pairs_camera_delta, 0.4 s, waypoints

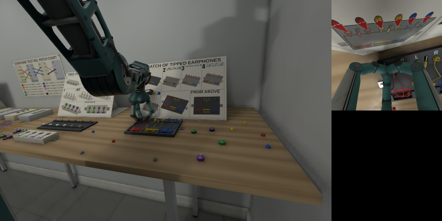R -112 48 714, 10 95 30, 45 22 -87, 0, tips 0 -7 136, 7 4 135, -7 4 136. Base. Camera 255, -10 -95 -30

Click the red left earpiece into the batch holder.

position x=+0 y=-4 z=-1 rotation rx=+0.0 ry=+0.0 rz=+0.0 grip=+1 thumb thumb_x=+0 thumb_y=+15 thumb_z=-11 index index_x=-18 index_y=-10 index_z=-16 middle middle_x=+18 middle_y=-11 middle_z=-17 | base forward=+0 left=+0 turn_left=+0.0
